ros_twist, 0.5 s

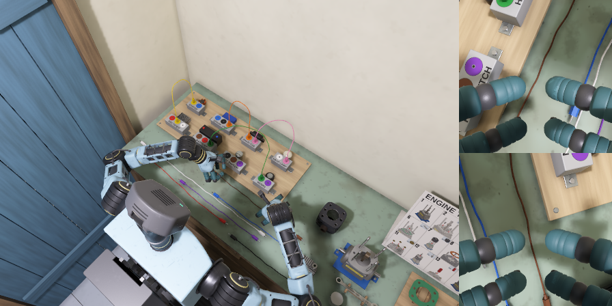R 442 -133 135, 33 30 -89, 93 -26 26, 13, tips 19 -14 109, 19 14 109, -19 15 109, -19 -15 109. L 446 121 139, 32 -47 -82, -91 -39 -13, 12, tips 19 14 109, 19 -14 109, -19 -14 109, -19 15 109. Base. Camera -43 -369 1408, 39 35 -85, 63 -77 -3

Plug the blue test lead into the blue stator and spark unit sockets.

right_twist: {linear: {x: -0.066, y: -0.109, z: -0.108}, angular: {x: -0.57, y: 0.41, z: 0.30}}
right_gripper: {position: 0.013}
right_thumb: {thumb_x: 0.000, thumb_y: 0.000, thumb_z: 0.000}
right_index: {index_x: 0.000, index_y: 0.000, index_z: 0.000}
right_middle: {middle_x: 0.000, middle_y: 0.000, middle_z: 0.000}
right_ring: {ring_x: 0.000, ring_y: 0.000, ring_z: 0.000}
left_twist: {linear: {x: -0.063, y: -0.100, z: -0.114}, angular: {x: 0.87, y: 0.38, z: -0.31}}
left_gripper: {position: 0.013}
left_thumb: {thumb_x: 0.000, thumb_y: 0.000, thumb_z: 0.000}
left_index: {index_x: 0.000, index_y: 0.000, index_z: 0.000}
left_middle: {middle_x: 0.000, middle_y: 0.000, middle_z: 0.000}
left_ring: {ring_x: 0.000, ring_y: 0.000, ring_z: 0.000}
cmd_vel: {linear: {x: 0.000, y: 0.000}, angular: {z: 0.000}}
